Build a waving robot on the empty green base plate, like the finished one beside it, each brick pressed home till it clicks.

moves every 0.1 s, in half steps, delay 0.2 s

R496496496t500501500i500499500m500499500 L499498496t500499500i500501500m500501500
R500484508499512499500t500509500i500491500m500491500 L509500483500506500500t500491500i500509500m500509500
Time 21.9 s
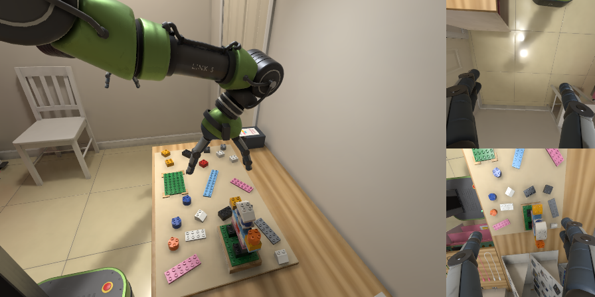C533 R502581347500600500597500522126t500425646i512574647m488574647e449497309 L376582511500600500403500478126t500575645i512426647m488426647e369524431

R505466528499528496500t500512500i500488500m500488500 L528506462499514501500t500488500i500512500m500512500
R510440554499550496500t500511500i500489500m500489500 L550510433498526504500t500489500i500511500m500511500
R514414575500570494500t500510499i500490499m500490499 L570514405498536504500t500489500i500511500m500511500
R515396588500584497500t500511500i500489500m500489500 L582516386497544506500t500489500i500511500m500511500
R515386594503592500500t500511500i500489500m500489500 L586516373496548504500t500489500i500511500m500511500
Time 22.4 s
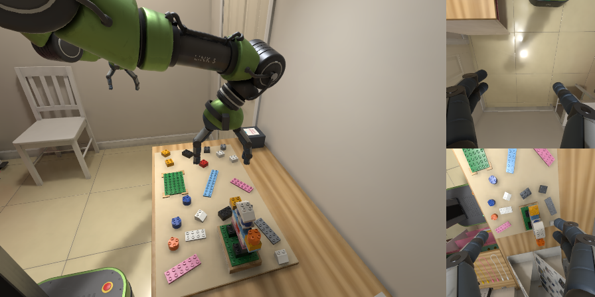C533 R504574354502600498600498502103t500439646i512559647m488559647e450493311 L382584503498600499401498488104t500561646i512440647m488440647e371529423

R512390585503586503500t500512500i500488500m500488500 L588514369496550504500t500489500i500511500m500511500
R507406571504574504500t500511500i500489500m500489500 L587512368497550503500t500489500i500511500m500511500
R503430550504552504500t500511500i500489500m500489500 L587510368496552501500t500496500i500503500m500503500
Rt500511500i500488500m500488500 L585510366496552501500t500484498i500513499m500513499
Rt500504500i500497500m500497500 L584508365496554501500t500498500i500502500m500502500
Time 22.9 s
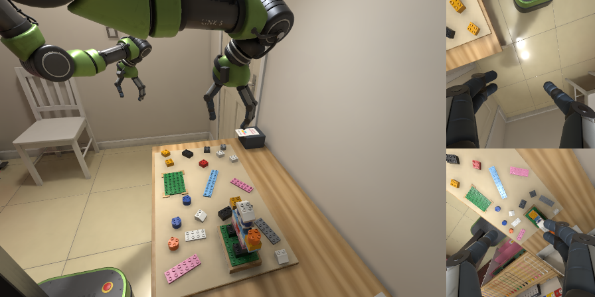C533 R507557369501600499589498453072t500455646i512544647m488544647e450489314 L398587481495600499402496518074t500546646i512455647m488455647e372537407

Rt500516497i500487498m500487498 L584508362496554501500t500484498i500513499m500513499
Rt500503499i500498499m500498499 L582506363494556500500t500504500i500498500m500498500
Rt500515497i500487498m500487498 L581504362494556500500
Rt500497501i500501501m500501501 L580504363494558500500
Ri500502501m500502501 L578504362494560500500
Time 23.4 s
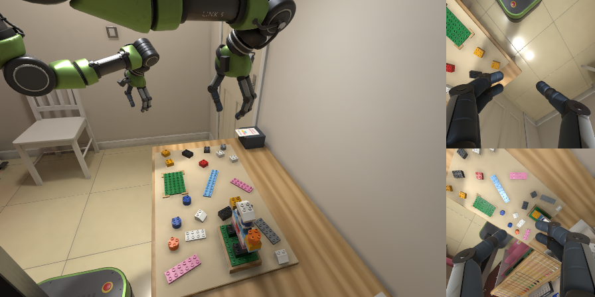C533 R508553372500600500584500446047t500468644i512532646m488532646e450489315 L415589455493600498414495552057t500537645i512463646m488463646e370541390

L578502362493560498500
L578500362493560498500
L577500360493560498500
L576500359494562497500
L576500359494562497500
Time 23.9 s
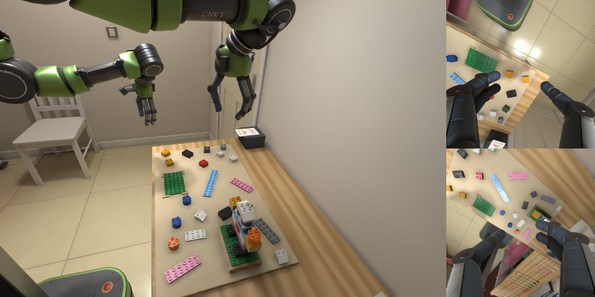C533 R508553372500600500584500446050t500466645i512533647m488533647e450489315 L430589429492600498441497581066t500542645i512459647m488459647e366543381

L574500357494562497500
L573500359494560497500
L571500357496560496500
L571498357494560494500
L571496357494558494500
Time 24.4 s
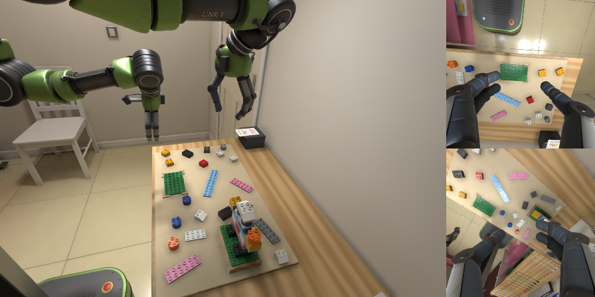C533 R508553372500600500584500446050t500466645i512533647m488533647e450489315 L446590400492600498483500598066t500542645i512459647m488459647e368543376

L570496356494556494500
L570496356497556494500
L569496355496554493500
L567496356496554493500
L566494354495552491500
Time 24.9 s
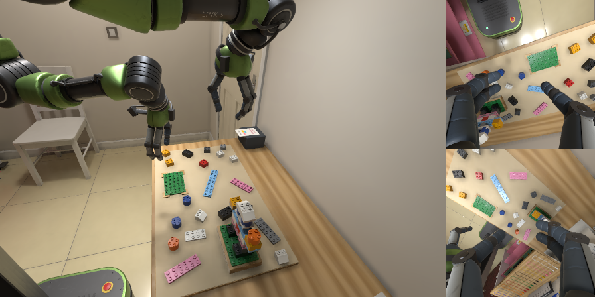C533 R508553372500600500584500446050t500466645i512533647m488533647e450489315 L459590375494600499517502598066t500542645i512459647m488459647e373542373

L566494354495550491500
L564492356496548490500
L564492356496548490500
L561492356495546489500
L561490356492546488500
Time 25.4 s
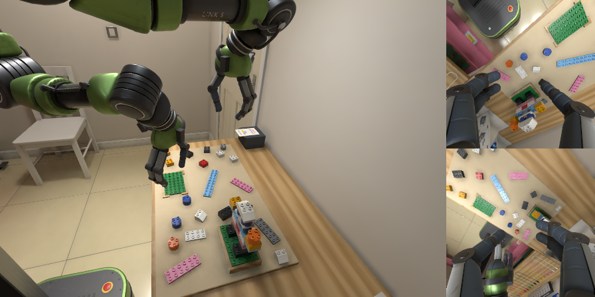C533 R508553372500600500584500446050t500466645i512533647m488533647e450489315 L474589344499600498552502585066t500542645i512459647m488459647e384538363

L561490356490544487500
L561488356490542487500
L554490368490538487500
L544490389492532488500
L529492423495522491500
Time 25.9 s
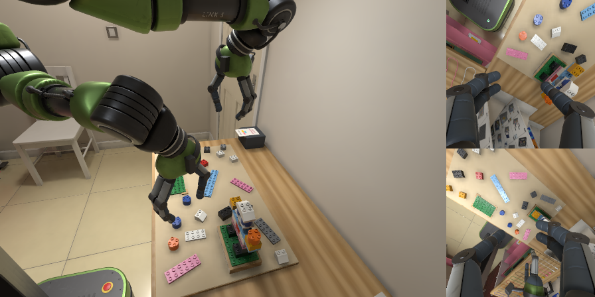C533 R508553372500600500584500446050t500466645i512533647m488533647e450489315 L486587317505600492575501566066t500542645i512459647m488459647e394532352

hold
L505496482
hold
L497498500499500499500
L497498500
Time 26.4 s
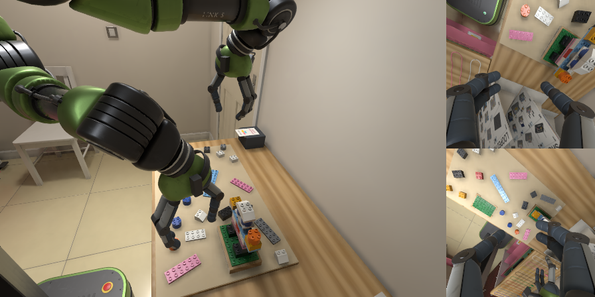C533 R508553371500600500584500446050t500466645i512533647m488533647e450489315 L490586307508599489581500559066t500542645i512459647m488459647e397529348

hold
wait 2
R492496497 L496498501
R492494497
R492496497
hold
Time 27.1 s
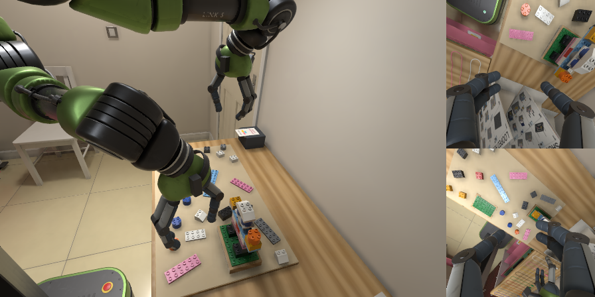C533 R508553371500600500584500446050t500466645i512533647m488533647e450489315 L490586307508599489581500559066t500542645i512459647m488459647e397529348

L497498500
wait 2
B501502500
B506509500
B513520499
B520532499
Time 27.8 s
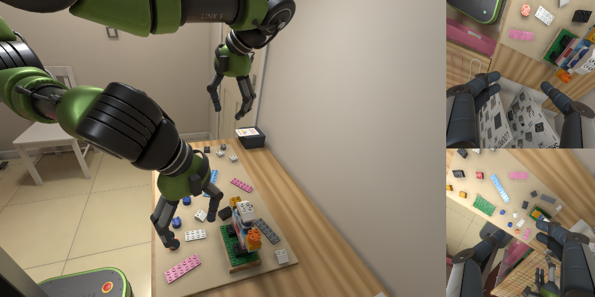C533 R507553371500600500584500446050t500466645i512533647m488533647e450490315 L490586307508599489581500559066t500542645i512459647m488459647e397529348

B526542499
B530549499
B533553499
B534555499
B534554499
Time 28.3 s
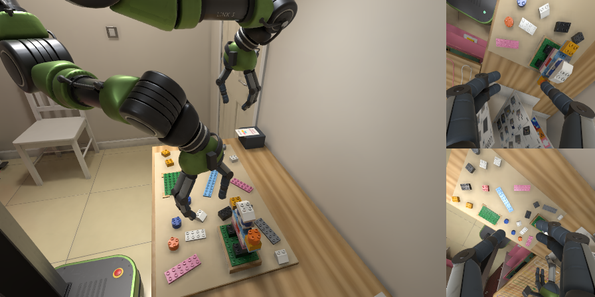C533 R514553390500600500584500446050t500466645i512533647m488533647e457489334 L497586326508599489581500559066t500542645i512459647m488459647e404529368

B532550499
B528543499
B522535499
B516526499
B509515500
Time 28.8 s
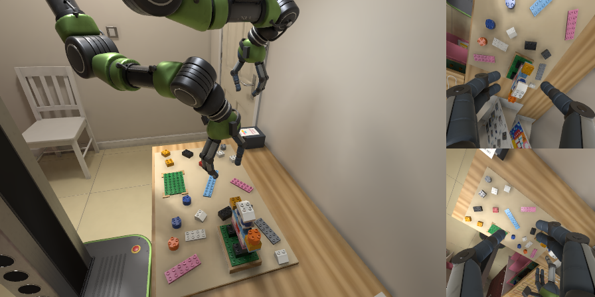C533 R526553423500600499584500445050t500466645i512533647m488533647e468491367 L508586358508599488581500558066t500542645i512459647m488459647e416529401

hold
hold
hold
hold
hold
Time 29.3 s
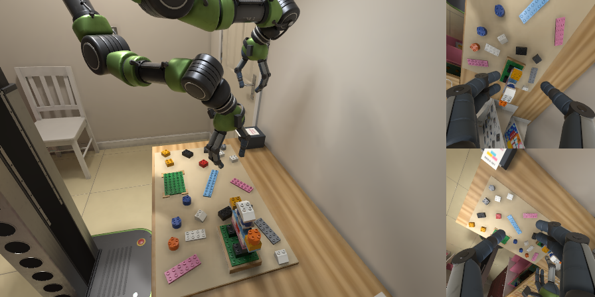C533 R528553428500600500584500445050t500466645i512533647m488533647e469491371 L510586363508599489581500558066t500542645i512459647m488459647e417529405

hold
hold
hold
hold
hold
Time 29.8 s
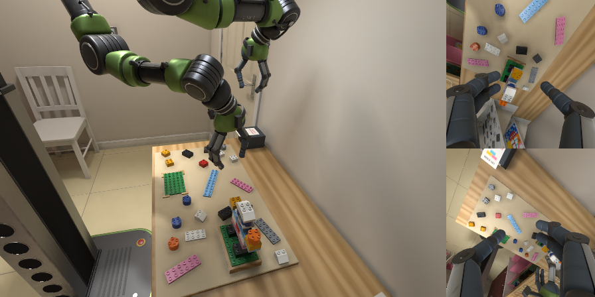C533 R528553428500600500584500445050t500466645i512533647m488533647e470490371 L510586364508599489581500558066t500542645i512459647m488459647e418529406

hold
hold
hold
hold
R496500498 L497500500
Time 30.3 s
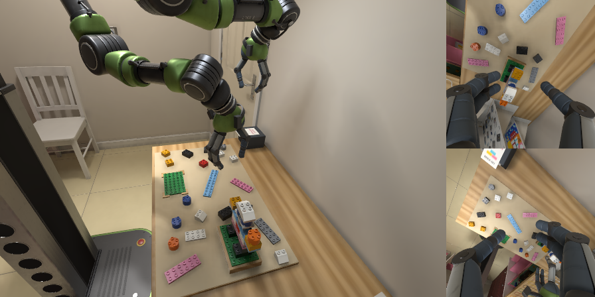C533 R528553427500600500584500445050t500466645i512533647m488533647e470490371 L510586363508599489581500558066t500542645i512459647m488459647e417529405

R496506498e504502502 L497508500e503508500
R494518497e504514502 L496520498e503520500
R496534498e504528502 L497534500e504534499
R496548498e504538502 L497548500e504546499
R497560500e504544502 L499560501e504552499
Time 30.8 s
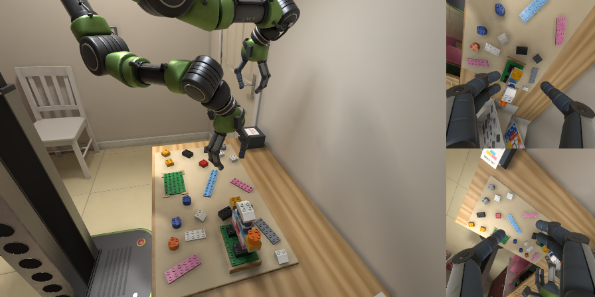C533 R528554428500600500584500445050t500466645i512533647m488533647e470492371 L510587363508599489581500558066t500542645i512459647m488459647e417530405

R497566500e504548502 L499566501e504556499
R496566498e504550502 L499568501e504558499
R494562500e504550502 L497562500e504558499
R493560498e504550502 L497560500e504556499
R494556500e504548502 L497556500e504556499
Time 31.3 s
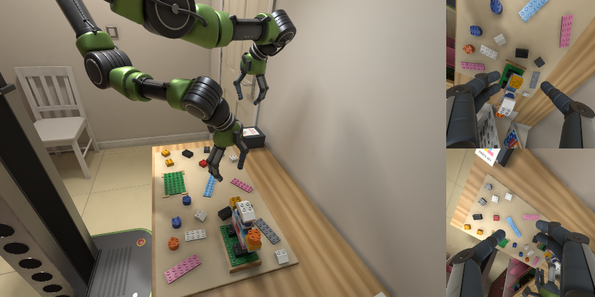C533 R528567428500600500584500445050t500466645i512533647m488533647e470503371 L510600363508599489581500558066t500542645i512459647m488459647e418542405

R496556498e504550502 L497556500e504556499
R496556498e504550502 L497556500e504556499
R496554498e503550500 L497554500e504556499
R496554498e504550502 L497556500e504554499
R496554498e504550502 L497556500e504554499
